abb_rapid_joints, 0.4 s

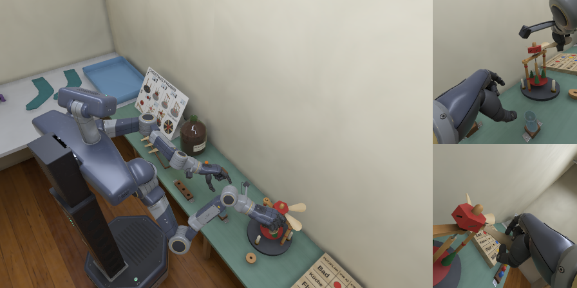R joints 86 48 -38 101 -3 -74 25, 344 -708 246, 11 -56 -82, 33 -76 56, 14, tips 17 26 107, 18 65 108, 7 45 65, -10 41 58, -22 41 53. L joints -30 81 -83 70 23 -51 91, 377 -397 199, 8 -57 -82, -78 48 -41, 48, tips 15 -4 125, 15 -90 126, 6 -44 74, -10 -40 66, -21 -39 59. Torso joints 489. Base. Camera -268 -823 1304, 55 41 -73, 65 -76 6
T_ROB_R: MoveAbsJ [86.3,47.9,-38.2,100.5,-3.4,-74.4,25.2], vmax, fine, tool0;
T_ROB_R: g_MoveTo 14.2;
T_ROB_R: Set_thumb [17.4,25.9,106.9];
T_ROB_R: Set_index [17.6,65.4,107.7];
T_ROB_R: Set_middle [6.6,44.8,64.7];
T_ROB_R: Set_ring [-10.3,41.4,58.0];
T_ROB_R: Set_little [-21.7,41.2,52.7];
T_ROB_L: MoveAbsJ [-29.9,80.7,-83.4,70.1,23.2,-51.2,91.1], vmax, fine, tool0;
T_ROB_L: g_MoveTo 48.1;
T_ROB_L: Set_thumb [15.1,-3.8,124.7];
T_ROB_L: Set_index [14.9,-89.9,125.6];
T_ROB_L: Set_middle [6.5,-43.9,73.8];
T_ROB_L: Set_ring [-10.0,-40.5,66.0];
T_ROB_L: Set_little [-21.1,-39.1,59.4];
Set_torso [488.7];
Set_base [0.0,0.0,0.0];

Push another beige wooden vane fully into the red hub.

T_ROB_R: MoveAbsJ [85.9,47.4,-36.8,100.0,-0.2,-73.0,25.9], vmax, fine, tool0;
T_ROB_R: g_MoveTo 0.0;
T_ROB_R: Set_thumb [17.3,27.6,105.5];
T_ROB_R: Set_index [18.3,61.0,106.1];
T_ROB_R: Set_middle [6.6,44.8,64.6];
T_ROB_R: Set_ring [-10.5,41.6,57.9];
T_ROB_R: Set_little [-21.0,40.6,53.0];
T_ROB_L: g_MoveTo 48.3;
T_ROB_L: Set_thumb [15.2,-3.9,124.7];
T_ROB_L: Set_index [14.9,-90.1,125.6];
T_ROB_L: Set_middle [6.5,-44.0,73.4];
T_ROB_L: Set_ring [-10.1,-40.5,65.6];
T_ROB_L: Set_little [-21.2,-39.1,59.0];
Set_base [-0.1,-0.2,0.0];
